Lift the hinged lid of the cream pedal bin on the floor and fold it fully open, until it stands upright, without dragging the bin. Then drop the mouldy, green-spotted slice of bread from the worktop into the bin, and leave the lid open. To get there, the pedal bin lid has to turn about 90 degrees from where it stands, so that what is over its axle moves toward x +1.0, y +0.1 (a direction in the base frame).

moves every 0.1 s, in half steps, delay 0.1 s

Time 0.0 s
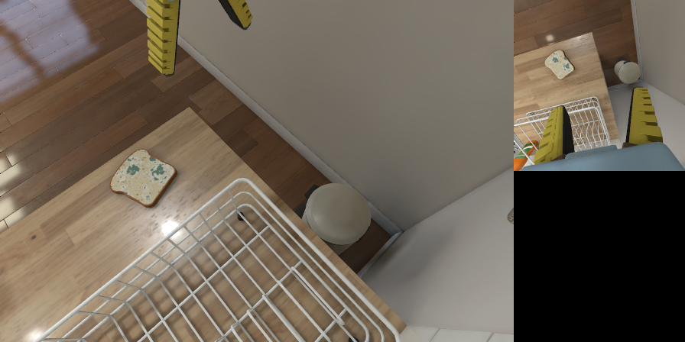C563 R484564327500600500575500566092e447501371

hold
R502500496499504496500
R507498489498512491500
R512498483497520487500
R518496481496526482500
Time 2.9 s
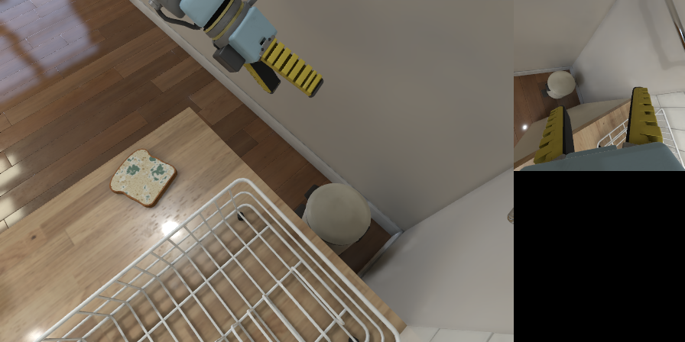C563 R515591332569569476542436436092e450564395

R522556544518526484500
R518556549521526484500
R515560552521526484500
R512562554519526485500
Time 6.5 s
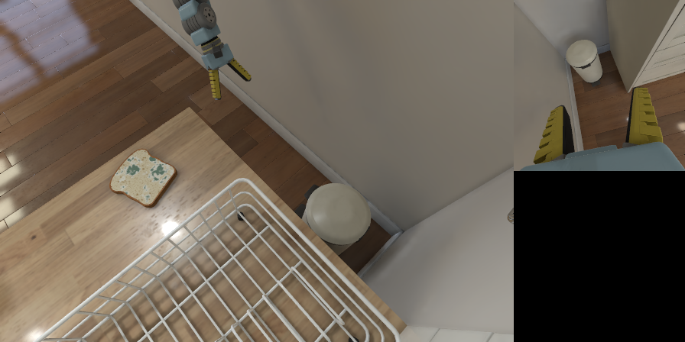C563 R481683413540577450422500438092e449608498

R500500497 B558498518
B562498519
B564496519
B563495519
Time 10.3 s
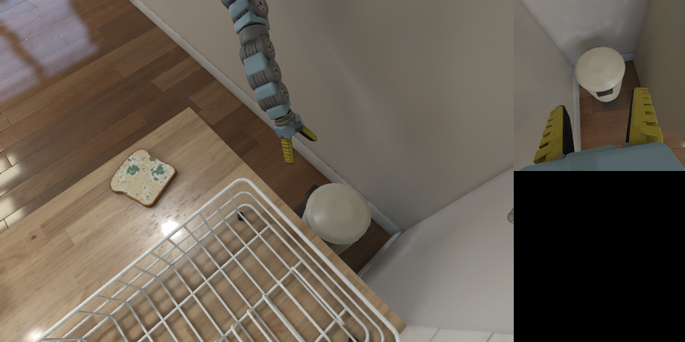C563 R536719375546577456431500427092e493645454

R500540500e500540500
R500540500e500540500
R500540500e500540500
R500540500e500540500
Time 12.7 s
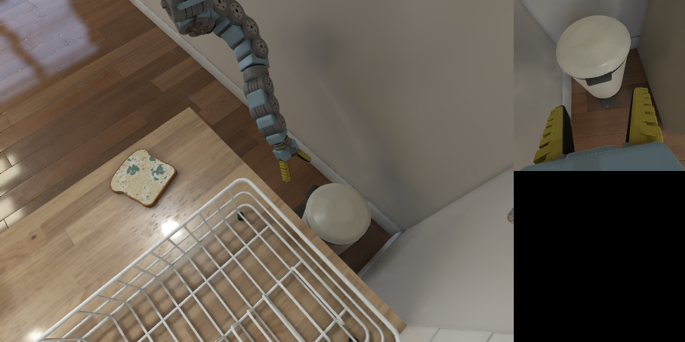C563 R536756375546577456431500427092e494682454

R508566491490500490460
R509574488489500489460
R513578485490500490460
R518576478493500491468
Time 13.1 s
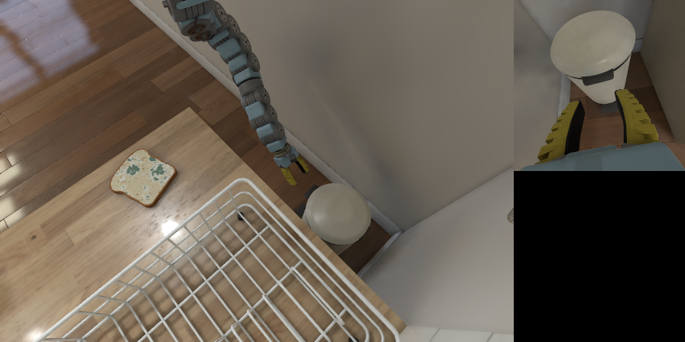C563 R538770373552570451431500427044e484697451

R520562474494500492500
R521544471495500496500
R521526478
R524510482500500500500
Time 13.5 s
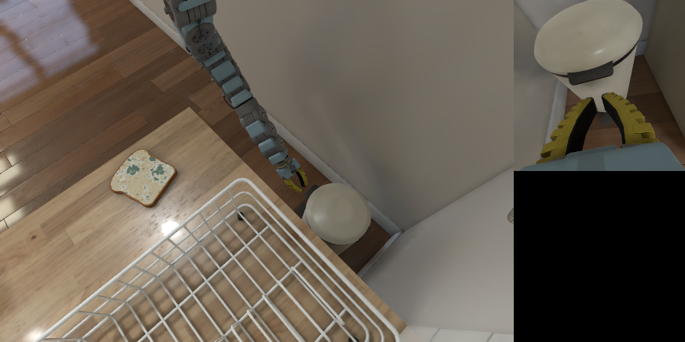C563 R543784367556565448431500427013e478709438

R517500486
R512490486
R510480490
R508472497
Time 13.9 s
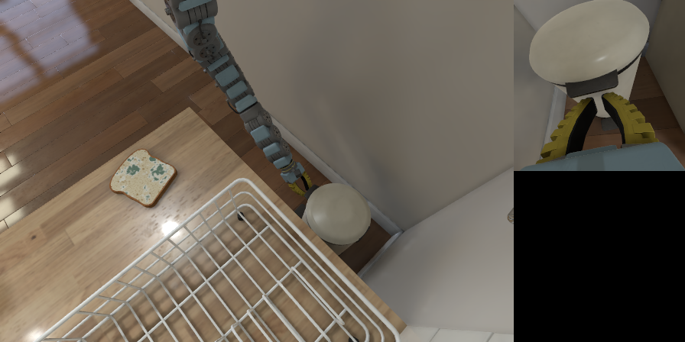C563 R547784364556565447431500427013e482709434

R506454501
R505434496
R513416490500500500500
R520402480500500500500e554440521
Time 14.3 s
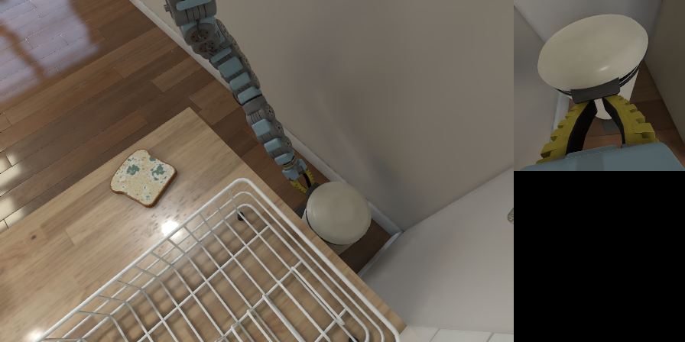C563 R548774363555565448431500427013e487703440

R526402475e557434509
R531404468500500500500e562430492
R539406462501500502500e558430480
R544410458e542446472
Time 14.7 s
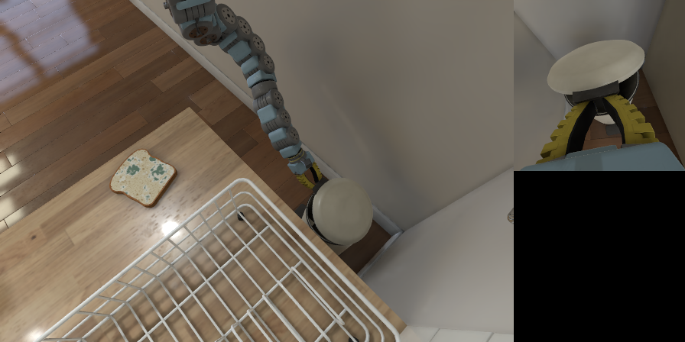C563 R552752359554566448431500428013e501687442

R548416455500498500500e529468465
R553422451e525484458
R559428446500500500500e530488451
R563432441e536490442
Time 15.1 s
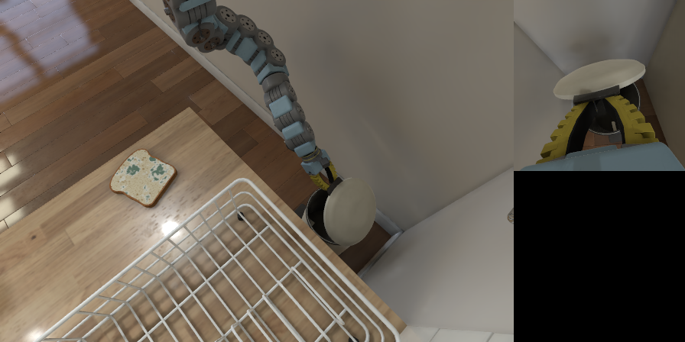C563 R562734349554568449432500427013e509678435

R566442438502500499500e542486434
R565450437501500502500e549480429
R565460437
R566470438
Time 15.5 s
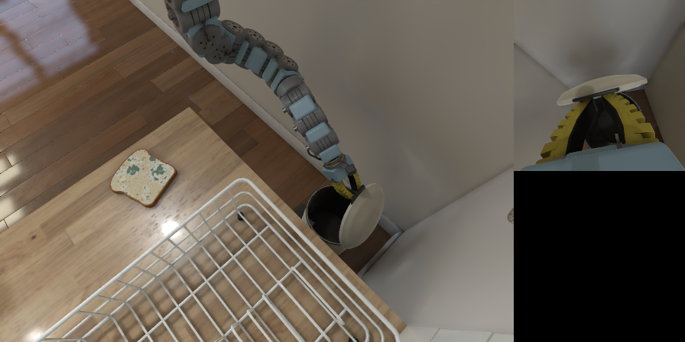C563 R575722338553568449431500428013e519675421

R558480444502500499500
R550486453
R540494464502498499500
R531498471
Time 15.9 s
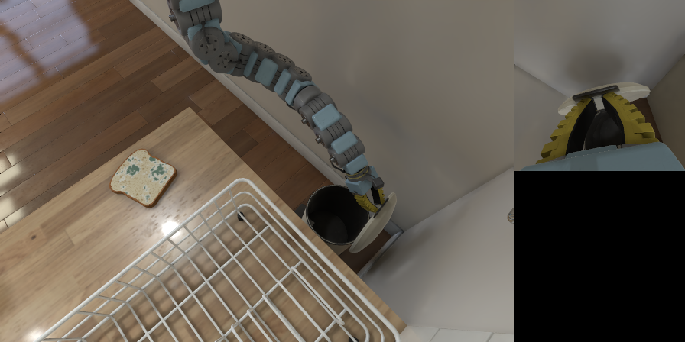C563 R590716323552569450431499428013e527671405

R524502482
R517500486
R514502489
R511504491
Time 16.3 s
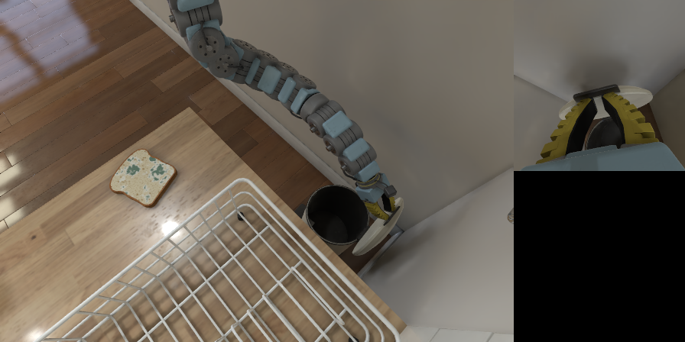C563 R595715318552569450431500428013e529670397

R494502505501498502500
R470498523502498503500
R443500534506498508500
R419500533508498514540e488486543
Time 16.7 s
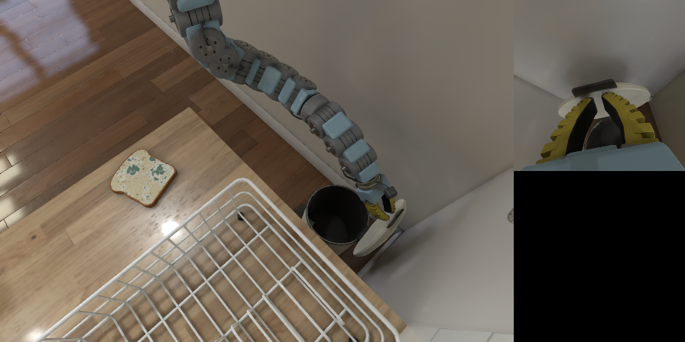C563 R594715319552570452432500427013e528670398

R406500525510496520540e486484531
R401502519513494523540
R400502512514494525540
R401502506515494526540
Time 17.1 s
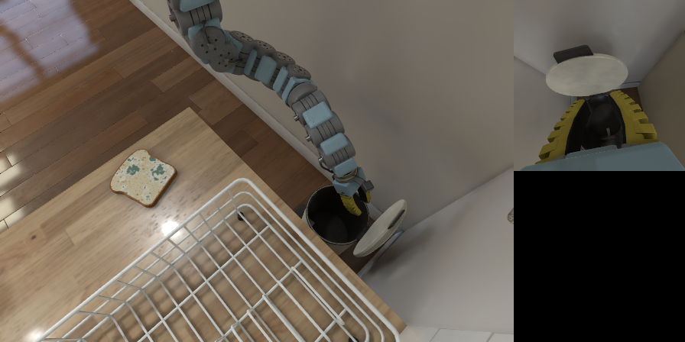C563 R573715325544580459435497424045e525668405

R402502505518492526535
R402502501518492526500
R416502500516494523500
R439500500514496517500e494494469
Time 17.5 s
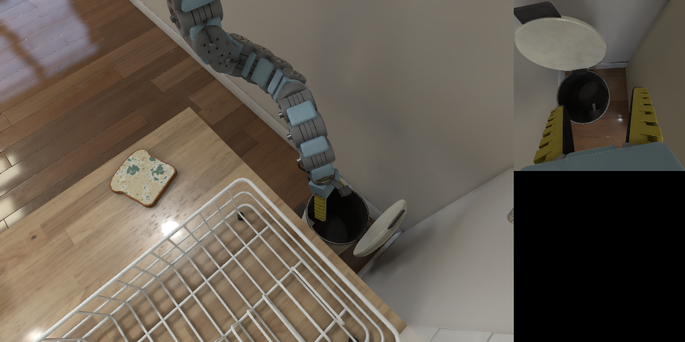C563 R552716326530591471440495420092e521668400

R466500501509496511500e501490482
hold
R497502500
hold
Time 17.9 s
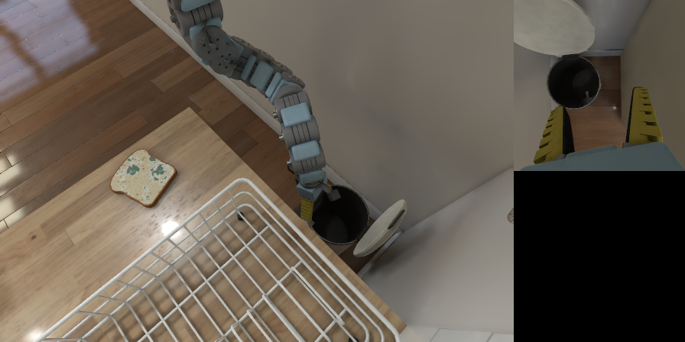C563 R543716326524594477442495418092e520667397

hold
hold
hold
R500496500
R500490500e500490500
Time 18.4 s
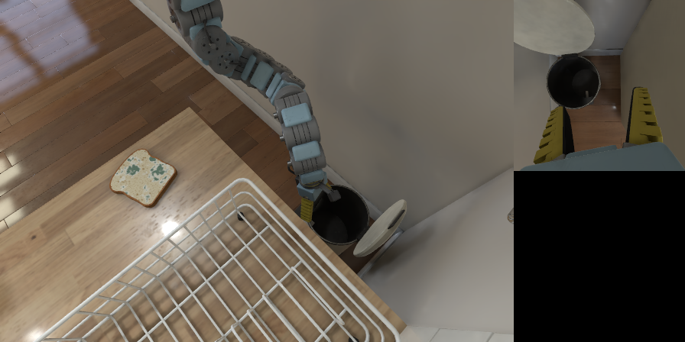C563 R543716326523595477442494418092e520667396

R500482500e500480500
R500476500e500474500
R500470500e500470500
R501464502e500464500
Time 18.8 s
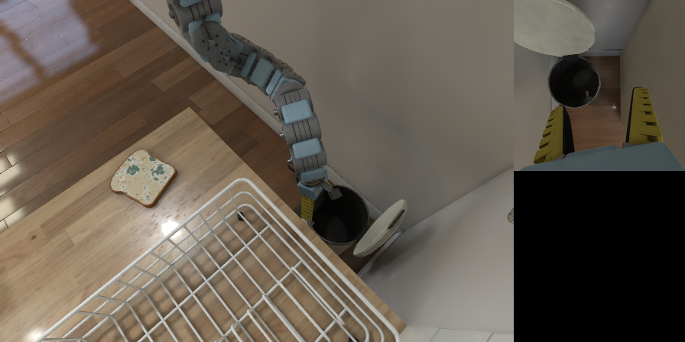C563 R543713326523595477442494418092e520663396

R501458502e500460500
R500454500e502456499
R500452500e503456498
R500454500e503458498
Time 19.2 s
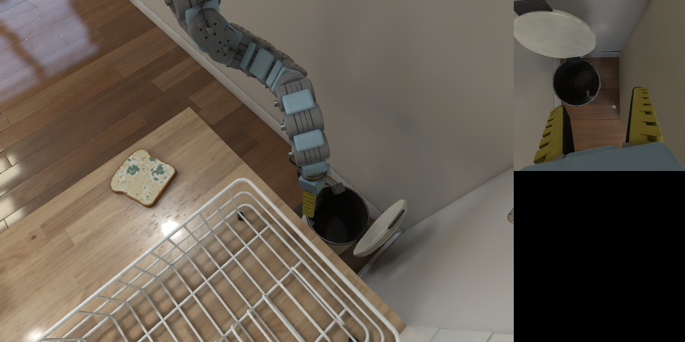C563 R543703326523595477442494418092e520654396

R500462500e500464497
R500466500e499464498
R500464500e500460500
R500460500e500460500
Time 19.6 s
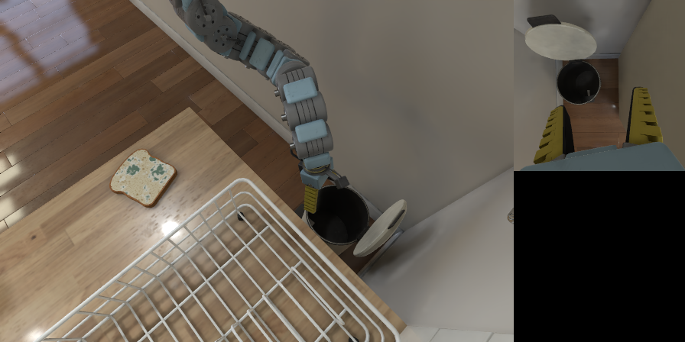C563 R543693326523595477442494418092e520645396

R500458500e502460499
R500462500e502462499
R500464500e499464498
R500460500e499462498
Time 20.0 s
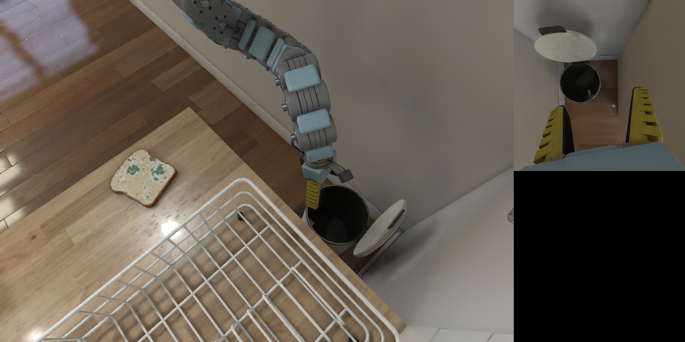C563 R543685326523595477442494418092e520636396

R500460500e500460500
R500462500e500460500
R500460500e500460500
R500460500e502460499
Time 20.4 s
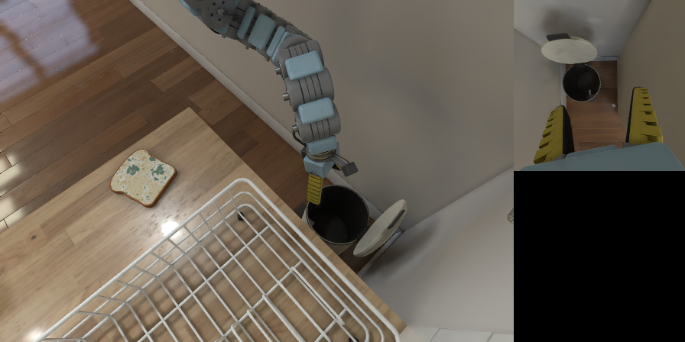C563 R543676326523595477442494418092e520627396

R500464500e500464500
R500466500e499464498
R500460500e500460500
R500458500e500460500
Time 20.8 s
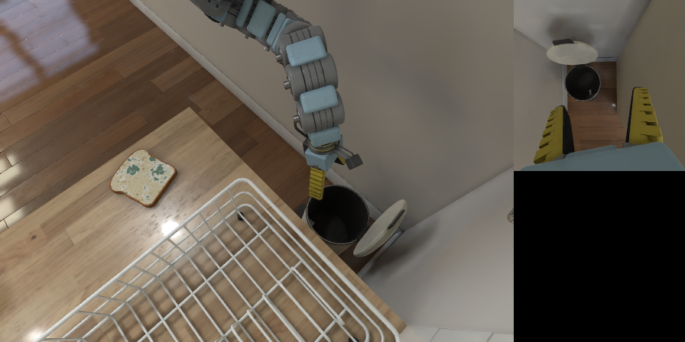C563 R543667326523595477442494418092e520619396

R500462500e500462500
R500464500e500462500
R500462500e500462500
R500462500e500462500
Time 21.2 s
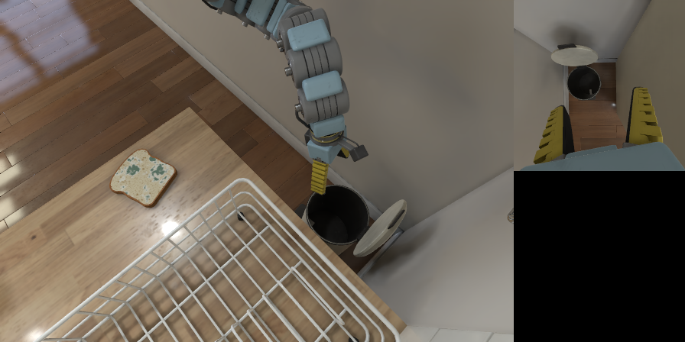C563 R543658326523595477442494418092e520610396

R500464500e500462500
R500462500e500462500
R500462500e500462500
R500462500e500462500
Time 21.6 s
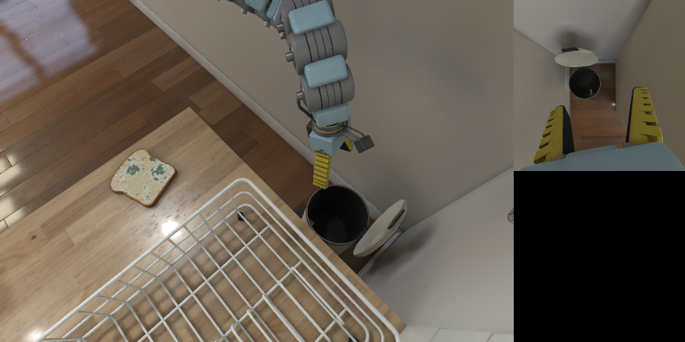C563 R543651326523595477442494418092e520601396

R500462500e500462500
R500462500e500462500
R500462500e500462500
R500464500e500462500
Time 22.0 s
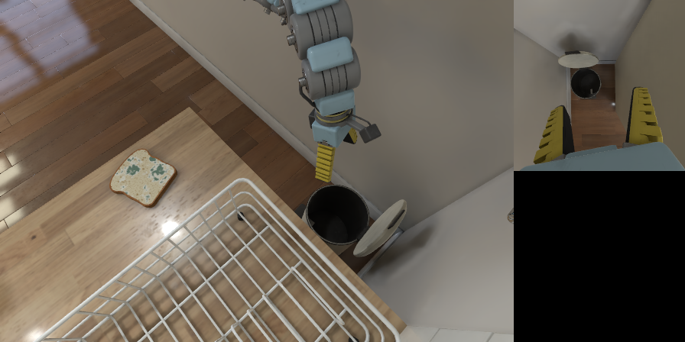C563 R543641326523595477442494418092e520593396

R500462500e500462500
R500462500e500462500
R501462502e500462500
R500460500e500460500
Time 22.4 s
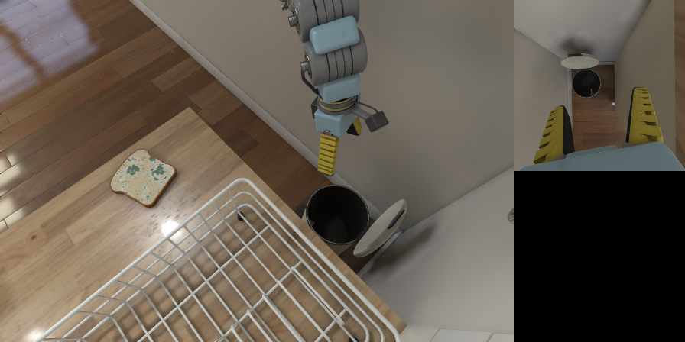C563 R543633326523595477442494418092e520584396

R500460500e500460500
R500466500e500462500
R500472500e498466501
R500478500e497474500
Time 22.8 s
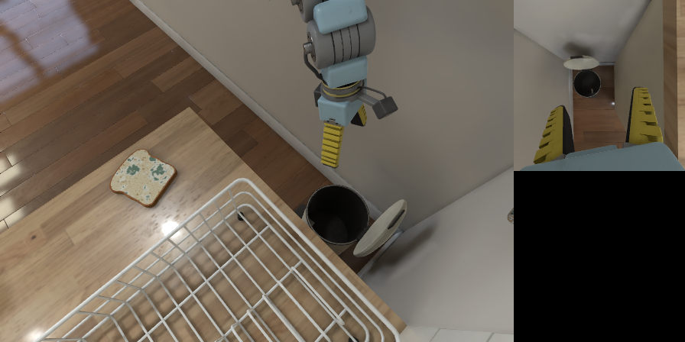C563 R543624326523595477442494418092e520575396

R500484500e498482501
R500490500
hold
hold
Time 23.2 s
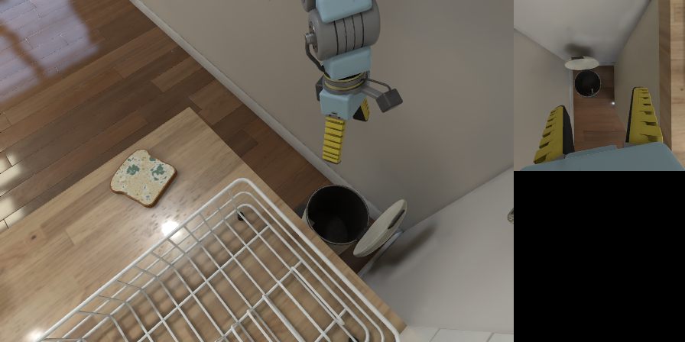C563 R543621326523595477442494418092e520571396

hold
R476498501504498505500e499490498
R448498505506496511500e499484493
R422498505509496515500e500476490
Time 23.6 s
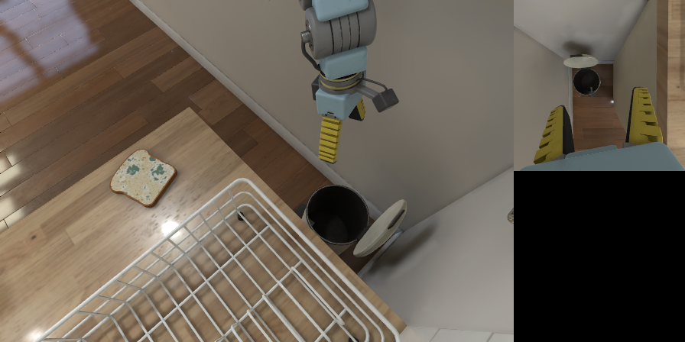C563 R539620326521595479443494418092e520570396

R407498507512494519500e501470484
R397496504511494517500e497470480
R396498503511494517500e492476473
R394498501511494517500e484488469
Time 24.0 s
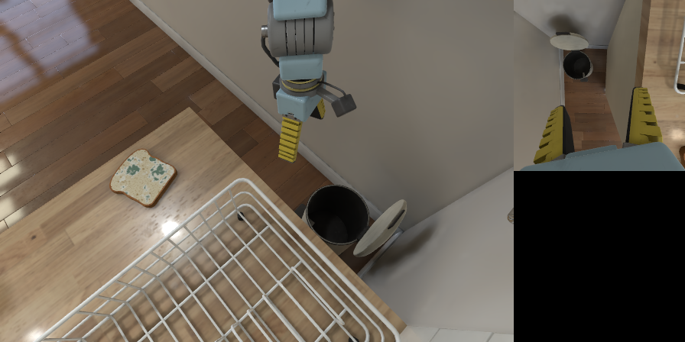C563 R521620328512598485447493415092e519565393

R396498500509496515500e479496466
R396500500510496513500e476496463
R396500497509496511500e472494458
R395498493507498509500e468494456
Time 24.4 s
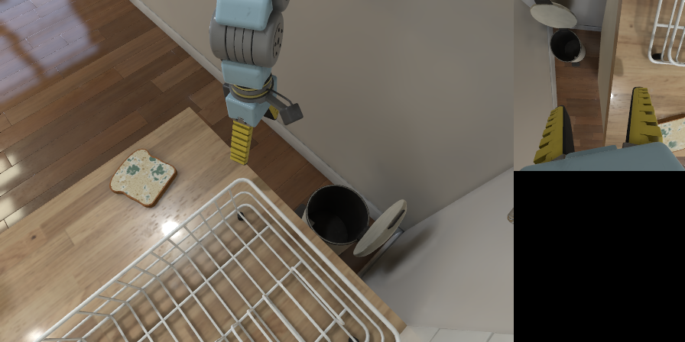C563 R495620327501600493452494412092e515563386

R397498492507498509500e466492450
R399498487508498507500e461492447
R401498483506498505500e450504445
R400498479e439516444
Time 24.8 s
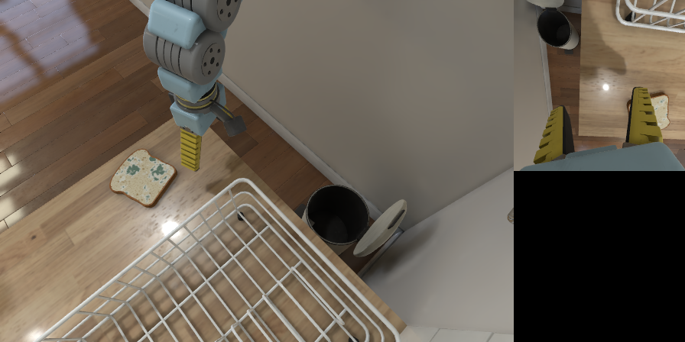C563 R473620325496600498454497411092e507561375

R402496472503500500500e432512442
R408494463503502498500e427502435
R416492457501504494500e428490437
R435492462498504494500e442478449
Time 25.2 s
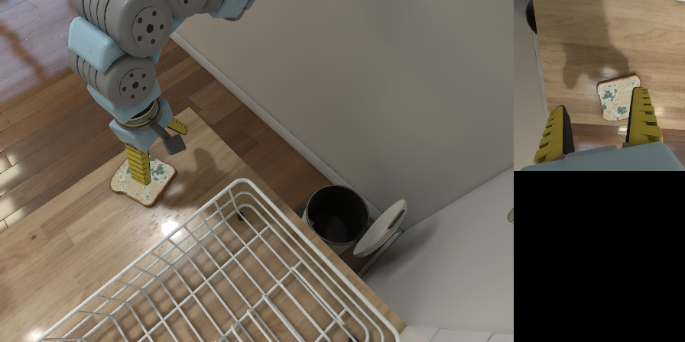C563 R451619317497600501453499412092e492563361

R459492471498502494500e460476465
R484494482e481484482
hold
hold
